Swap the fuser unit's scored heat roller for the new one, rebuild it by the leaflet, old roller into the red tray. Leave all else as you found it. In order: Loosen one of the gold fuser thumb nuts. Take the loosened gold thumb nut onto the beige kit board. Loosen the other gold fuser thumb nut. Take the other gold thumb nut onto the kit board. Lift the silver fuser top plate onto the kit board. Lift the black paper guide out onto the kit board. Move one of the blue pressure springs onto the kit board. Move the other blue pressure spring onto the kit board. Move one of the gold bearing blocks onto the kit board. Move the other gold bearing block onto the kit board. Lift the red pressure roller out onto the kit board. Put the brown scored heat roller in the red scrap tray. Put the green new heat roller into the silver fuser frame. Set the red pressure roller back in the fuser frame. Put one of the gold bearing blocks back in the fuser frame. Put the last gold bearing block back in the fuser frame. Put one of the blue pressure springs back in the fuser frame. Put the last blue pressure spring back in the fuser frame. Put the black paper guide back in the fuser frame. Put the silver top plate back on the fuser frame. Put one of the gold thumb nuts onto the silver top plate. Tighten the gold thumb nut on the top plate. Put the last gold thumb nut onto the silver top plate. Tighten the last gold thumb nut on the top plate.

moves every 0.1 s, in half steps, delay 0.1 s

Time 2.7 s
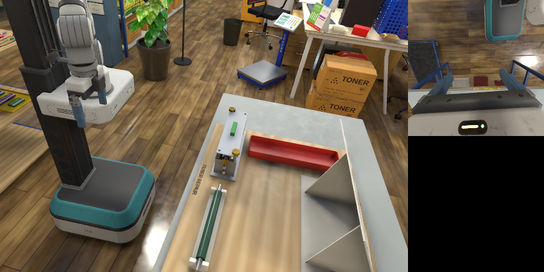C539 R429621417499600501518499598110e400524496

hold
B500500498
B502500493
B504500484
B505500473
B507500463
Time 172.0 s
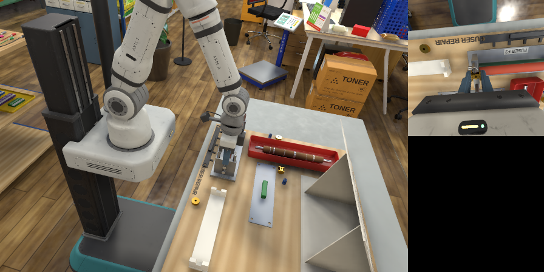C539 R530664421500600500524500597021e481527434

hold
R500500500500500500512
hold
hold
hold
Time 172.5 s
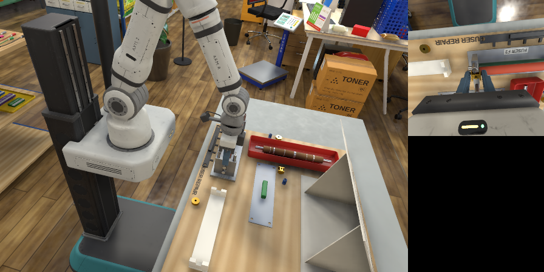C539 R530664421500600500524500597033e481527434

R500492500
R500474500
R500452500
R501426501
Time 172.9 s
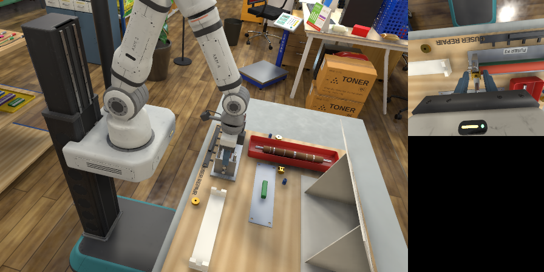C539 R530662421500600500524500597033e479526434

R514424502
R538444506
R565478509
R590508513
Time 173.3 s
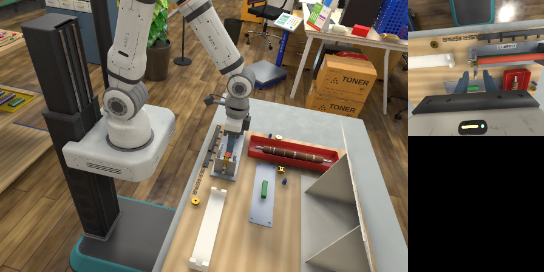C539 R533648422500600500524500597033e470523437

R601530512
R602544514
R599552514
R599556514
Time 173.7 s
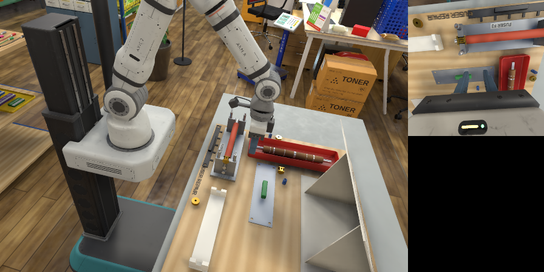C539 R556654425499600500524500597033e493532435

R597558514
R592560513
R582556511
R564546508
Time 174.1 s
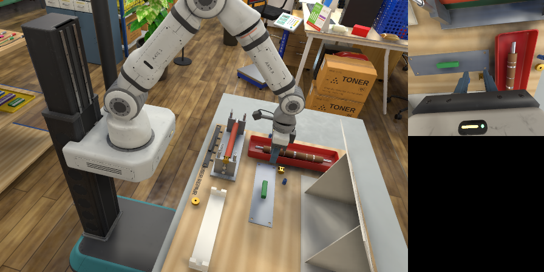C539 R575666427499600500524500597033e511544435

R540530504
R517512502
hold
hold
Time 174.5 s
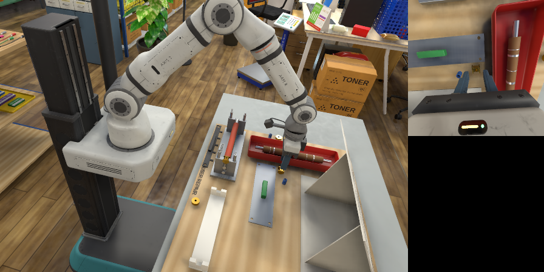C539 R583672428499600500524500597033e516548435

hold
R499516499
R497530500
R497538500
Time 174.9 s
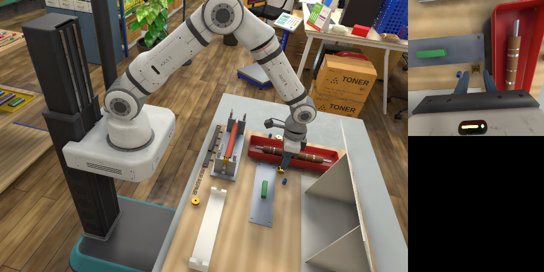C539 R583672428500600500524500597033e516549435

R500536500
R500524500
R500512500
R500504500
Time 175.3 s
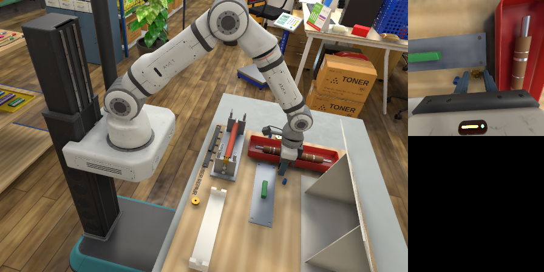C539 R582680428500600500524500597033e520552435

hold
hold
R500498500500500500484
hold
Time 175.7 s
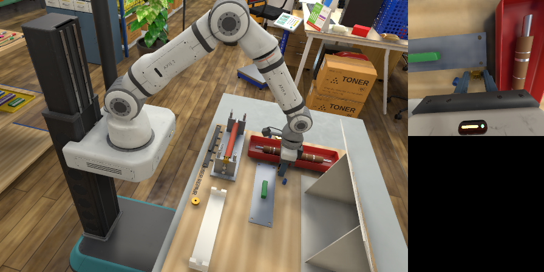C539 R582680428500600500524500597033e520553435

hold
hold
hold
hold
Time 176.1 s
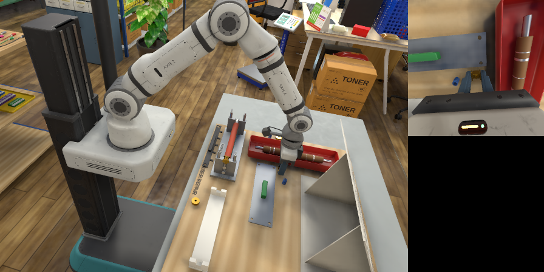C539 R582680428500600500524500597021e520553435

R499496499500500500494
R497482500
R495462506
R484440523
R469428542
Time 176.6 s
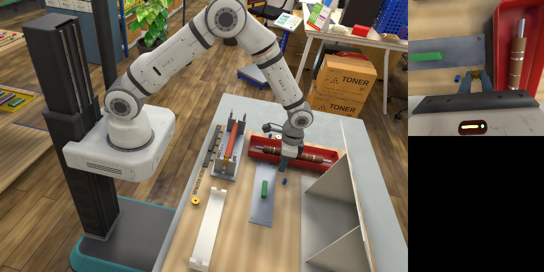C539 R581673430500600500524500597021e516548436

R457428561
R448434570
R444444577
R442448580
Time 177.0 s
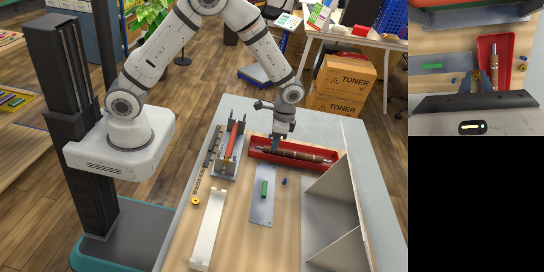C539 R571659444500600500524500597021e502537443

R440454581
R439458583
R438464584
R439470585
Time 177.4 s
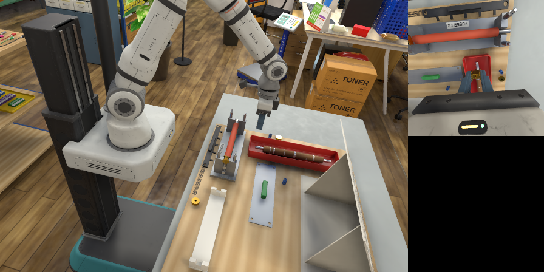C539 R560651459500600499524501597021e492532448

R438482587
R439494583
R451514564
R470532541
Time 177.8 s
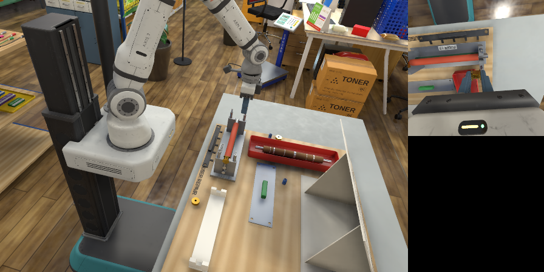C539 R546649477500600499524501597021e481527455

R489544520
R496544507
R499528501
hold
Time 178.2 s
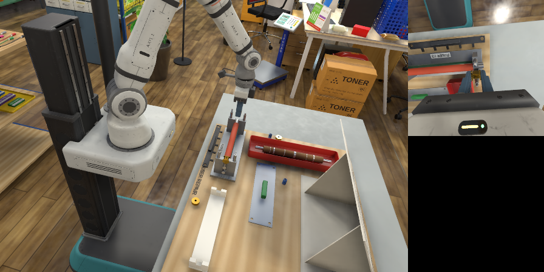C539 R545657480500600500524500597021e486530458

hold
hold
R500502500
R500506500
R500510500
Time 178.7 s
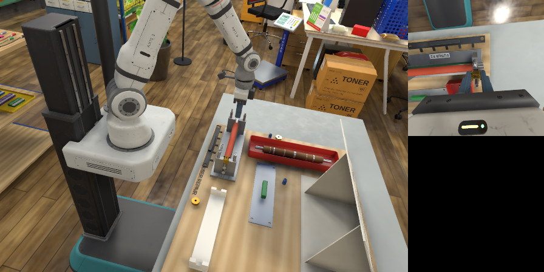C539 R545658480500600500524500597021e486530458

R500510500
R500510500
R500510500
R500512500
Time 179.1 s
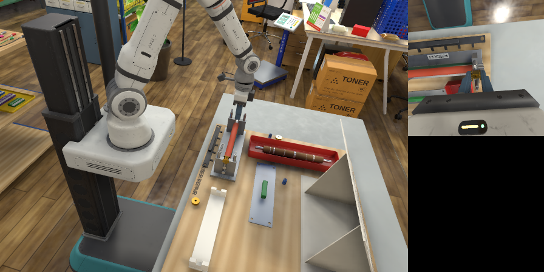C539 R545660480500600500524500597021e488531458

R499512499
R499512499
R500510500
R500510500
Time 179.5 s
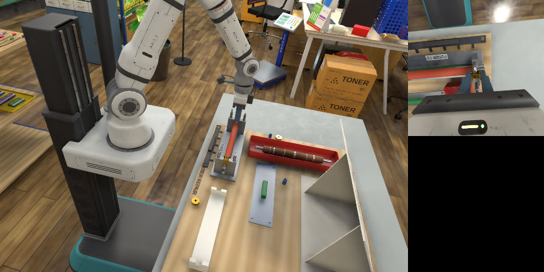C539 R545663480500600500524500597021e490532459

R500512500
R500510500
R500506500
hold
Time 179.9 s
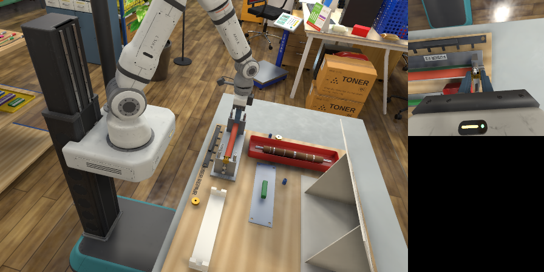C539 R545664480500600500524500597021e491532459

hold
R500500500
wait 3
R500500500500500500512
hold
hold
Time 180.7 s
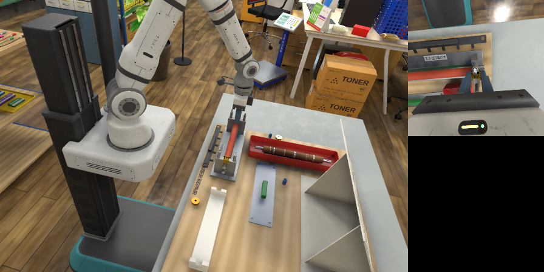C539 R545664480500600500524500597021e491532459

hold
R500498500
R500486500
R500468500
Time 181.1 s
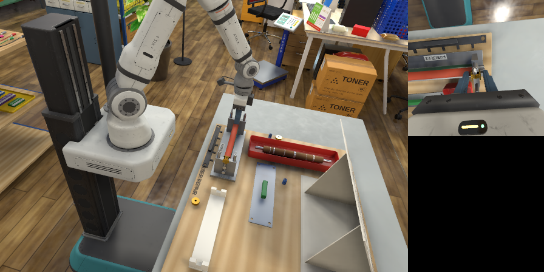C539 R545663480500600500524500597033e490532459

R499448499
R500434497500498500492
R512442481500494500500
R524462460500490500500
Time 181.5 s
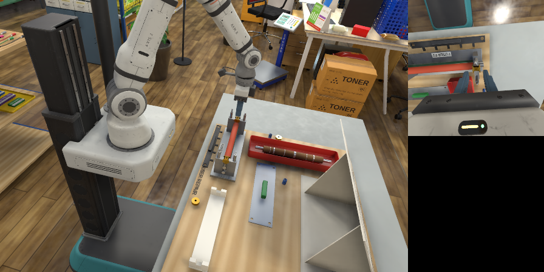C539 R545652479500600500523500597033e484529457

R539490435500488500500
R548506419500486500500
R554520411500486500500
R555528409500486500500
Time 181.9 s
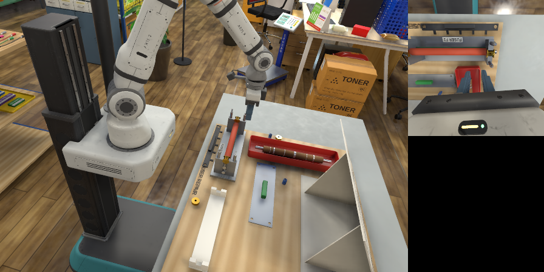C539 R555651463500600501513499599025e488529450

R555532409499486499500
R554534411499486499500
R552536409497488500500
R552538409497488500500
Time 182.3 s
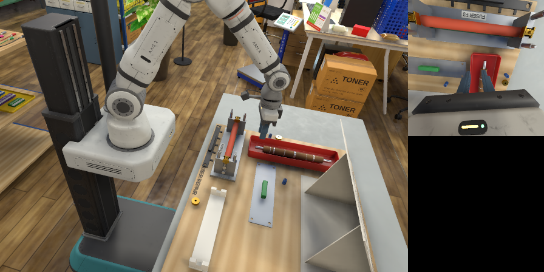C539 R566658444499600501503499600025e499535443

R552540412499486499500
R551540413499486499500
R552540415499486499500
R550540418499486499500
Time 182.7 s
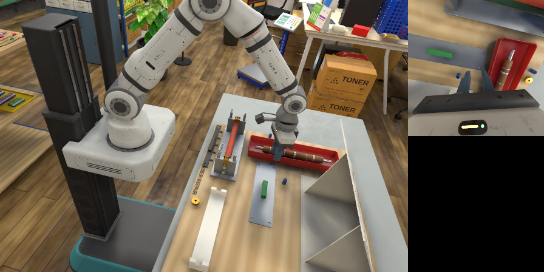C539 R577667426499600501493499600025e510544434

R540534434499488499500
R528524452499490499500
R515512475499492499500
hold
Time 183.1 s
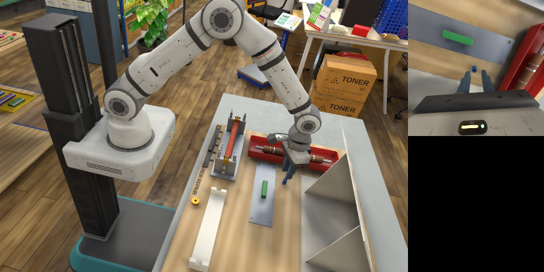C539 R583672415500600500485500599025e516550429

hold
hold
hold
R499514499
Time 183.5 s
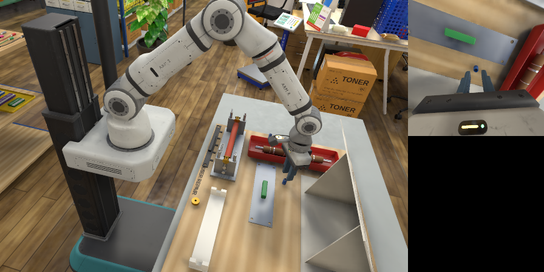C539 R583672415500600500485500599025e516550429

R497530500
R497538500
R500536500
R500524500
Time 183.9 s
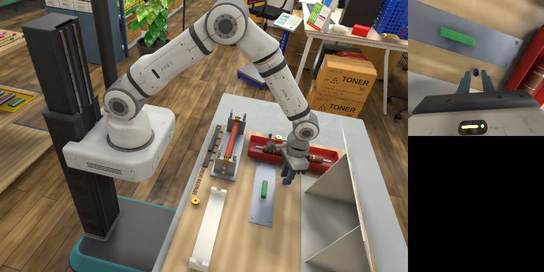C539 R583679415500600500485500599025e519553428

R500514500
hold
hold
R500498500500500500484
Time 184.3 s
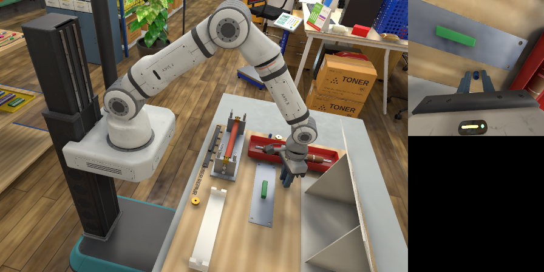C539 R583681415500600500485500599025e520554428

hold
hold
hold
R499496499
R497480500
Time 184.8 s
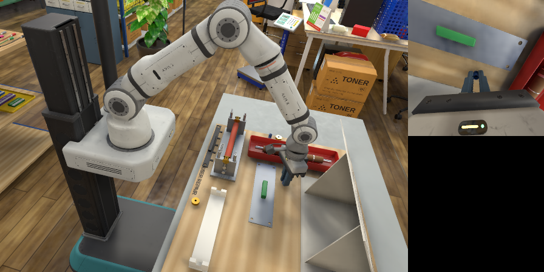C539 R583681415500600500485500599012e520554428

R492458500500500500497
R470432505500500500497
R448416506500500500497
R424414508500500500497
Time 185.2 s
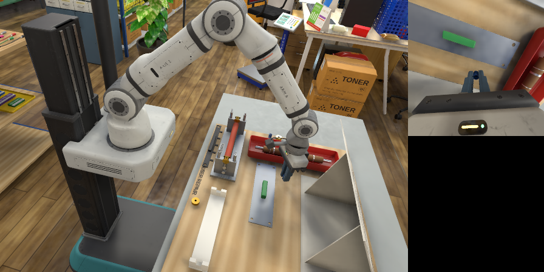C539 R579670416500600500485500599012e511545429

R413422508
R406432510
R403438510
R399444512
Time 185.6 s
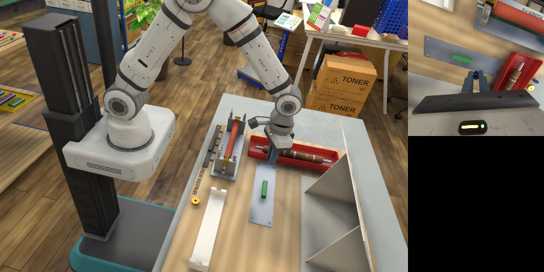C539 R561655418501600500485500599012e491531433

R396450512
R393462512
R399478512
R421504508
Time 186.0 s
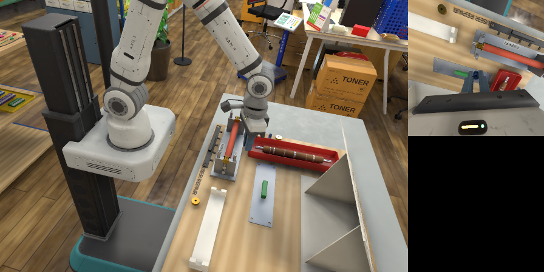C539 R539645420501600500485500599012e470523437

R449530504
R479548502
R494550500
R500532500
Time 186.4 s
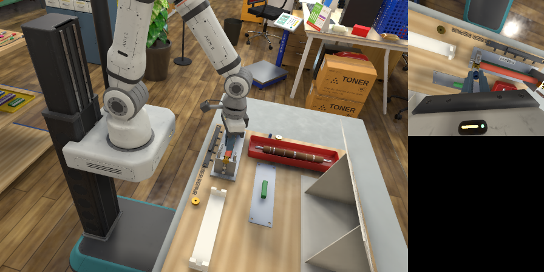C539 R530652421500600500485500599012e471524437

hold
hold
hold
R500500500
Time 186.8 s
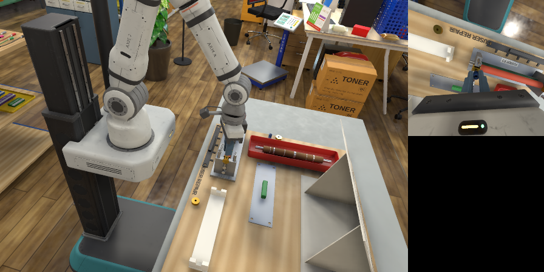C539 R530654421500600500485500599012e472524436

R500504500
R500506500
R500510500
R500512500
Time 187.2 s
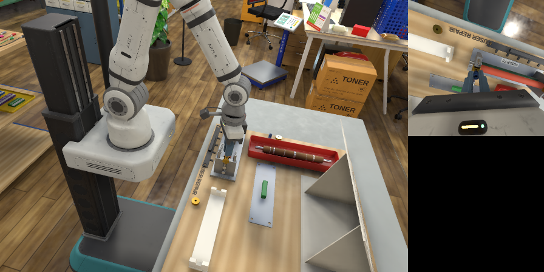C539 R530656421500600500485500599012e473524436

R500512500
R500510500
R500510500
R500512500
